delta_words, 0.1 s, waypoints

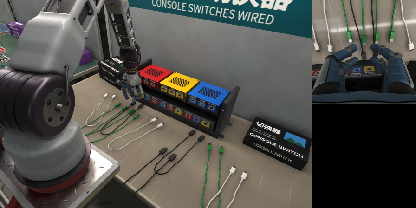R -112 587 851, 0 100 -1, -75 0 66, 31, tips 18 -23 147, 18 23 147, -18 23 147, -18 -23 147. Base. Camera 1481, 1 59 80, 100 -2 0

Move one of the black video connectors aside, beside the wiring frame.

R left 26 down 51 away 39 cw 1 open 1t500500500i500501500m500501500r500499500 B500500500
